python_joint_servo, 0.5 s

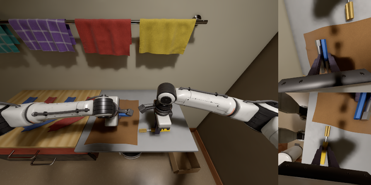R joints 70 31 -80 111 74 -96 -15, 391 -94 779, 0 0 -100, 100 5 0, 21. L joints 71 38 -89 120 42 -85 -6, 483 121 787, 50 0 -86, -86 -1 -50, 29. Torso joints 281. Base. Head 0 42. Camera 154 0 1257, 74 0 -67, 0 -100 0
right.servo_j([1.223, 0.535, -1.400, 1.936, 1.293, -1.669, -0.253])
right.gripper.move(0.021)
left.servo_j([1.248, 0.658, -1.549, 2.093, 0.737, -1.484, -0.096])
left.gripper.move(0.029)
torso.move(0.281)
base.move(0.000, 0.000, 0.000)
head.move(0.002, 0.733)

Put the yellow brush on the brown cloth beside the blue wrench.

right.servo_j([1.260, 0.527, -1.363, 1.936, 1.342, -1.703, -0.251])
right.gripper.move(0.016)
left.servo_j([1.285, 0.678, -1.508, 2.166, 0.803, -1.555, -0.078])
